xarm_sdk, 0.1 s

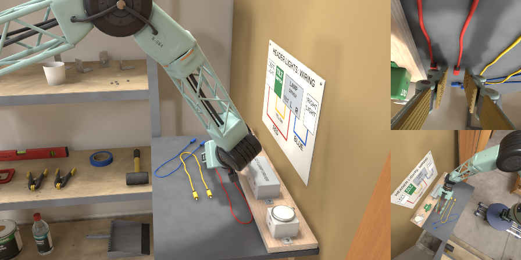R 888 464 29, -6 82 -56, -100 -7 0, 32. Camera 694 -598 689, 11 88 -46, 99 -12 0
arm.set_servo_cartesian([888.2, 463.5, 28.6, 179.9, 55.7, -86.2])
arm.set_gripper_position(156)

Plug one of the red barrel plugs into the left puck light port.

arm.set_servo_cartesian([888.2, 463.5, 28.6, 179.9, 55.6, -86.2])
arm.set_gripper_position(118)
